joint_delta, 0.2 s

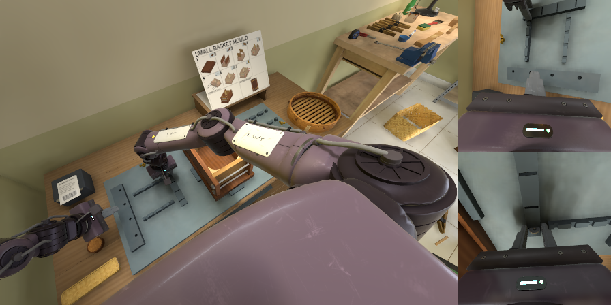R joints 68 -5 -111 36 -54 -6 135, 583 -11 45, 17 0 -99, -1 100 0, 29. L joints 73 63 -111 103 -21 -6 -156, 501 204 136, 39 -42 -82, -90 -1 -43, 0. Torso joints 880. Base. Head -35 56. Camera 116 -38 778, 46 -32 -83, -57 -82 0

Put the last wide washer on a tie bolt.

R496497499492503501497500 L500499500499500500500501 B500500500 E501500
